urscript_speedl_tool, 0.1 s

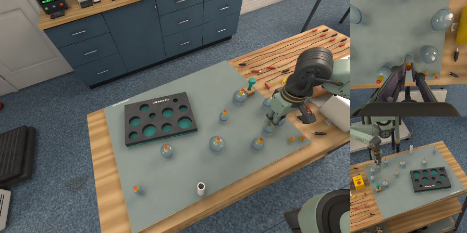R 291 537 316, 0 100 0, 94 0 33, 13. Base. Camera 624, -9 82 57, 99 11 0

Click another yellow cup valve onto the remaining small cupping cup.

speedl(in_tool([0.000, 0.000, -0.030, 0.00, 0.00, 0.00]), a=5)
rq_move(255)
set_base([0.000, 0.000, 0.00])
